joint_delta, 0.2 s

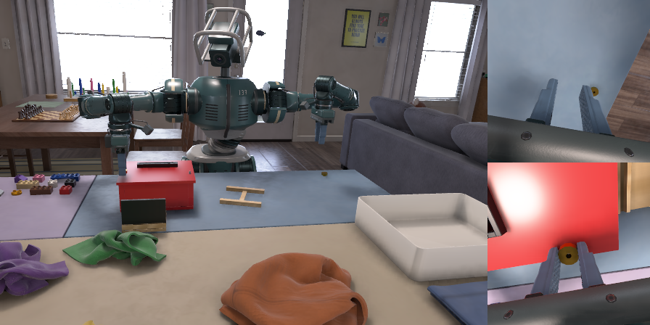R joints 87 67 -77 96 -90 100 -63, 457 -376 122, 0 0 -100, 100 5 0, 23. L joints 114 83 -92 129 -74 105 -41, 310 331 180, 1 0 -100, -100 -1 -1, 30. Torso joints 267. Base. Camera 1605 -227 507, -93 19 -30, 19 98 4

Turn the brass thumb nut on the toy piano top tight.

R496498506499497505803477 B500500500
